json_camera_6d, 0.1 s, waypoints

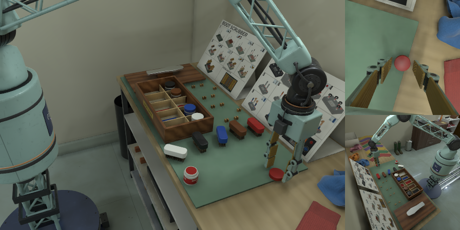R 354 176 954, -1 83 56, 50 49 -71, 65. Base. Camera 1525, 0 -83 -56
{"arm": {"position": [0.354, 0.176, 0.954], "rotation": [0.867, -0.272, 0.418, 0.499, 0.490, -0.715], "gripper": 0.065}, "base": [0.000, 0.000, 0.000]}

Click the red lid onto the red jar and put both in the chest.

{"arm": {"position": [0.354, 0.183, 0.959], "rotation": [0.867, -0.278, 0.414, 0.499, 0.484, -0.719], "gripper": 0.065}, "base": [0.000, 0.000, 0.000]}
